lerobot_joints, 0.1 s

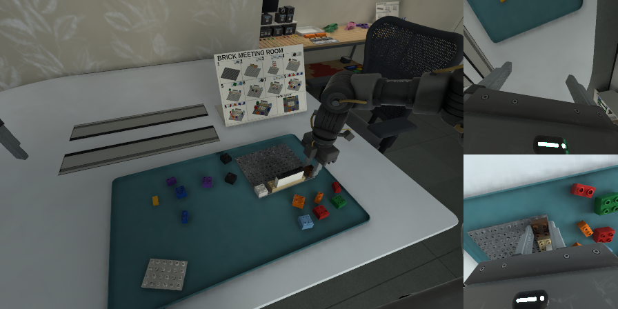R joints 100 48 -116 93 -71 6 36, 530 -402 43, 0 0 -100, -99 -15 0, 30. L joints 148 38 -132 116 -70 37 -138, 451 320 306, 0 0 -100, -90 43 0, 110. Torso joints 932. Base. Camera 131 -20 581, 69 -18 -70, -25 -97 0
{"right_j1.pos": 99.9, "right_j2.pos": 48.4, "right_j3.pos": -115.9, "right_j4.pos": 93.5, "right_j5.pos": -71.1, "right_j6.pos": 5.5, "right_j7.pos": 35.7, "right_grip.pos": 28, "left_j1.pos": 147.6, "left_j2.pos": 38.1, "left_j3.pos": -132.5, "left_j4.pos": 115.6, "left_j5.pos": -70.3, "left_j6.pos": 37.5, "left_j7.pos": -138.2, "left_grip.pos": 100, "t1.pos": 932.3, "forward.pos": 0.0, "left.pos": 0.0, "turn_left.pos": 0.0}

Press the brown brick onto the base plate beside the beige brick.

{"right_j1.pos": 98.9, "right_j2.pos": 48.5, "right_j3.pos": -116.0, "right_j4.pos": 93.5, "right_j5.pos": -70.3, "right_j6.pos": 4.7, "right_j7.pos": 35.6, "right_grip.pos": 0, "left_j1.pos": 147.7, "left_j2.pos": 38.1, "left_j3.pos": -132.4, "left_j4.pos": 115.8, "left_j5.pos": -70.3, "left_j6.pos": 37.5, "left_j7.pos": -138.1, "left_grip.pos": 100, "t1.pos": 932.3, "forward.pos": -0.2, "left.pos": 0.0, "turn_left.pos": 0.0}
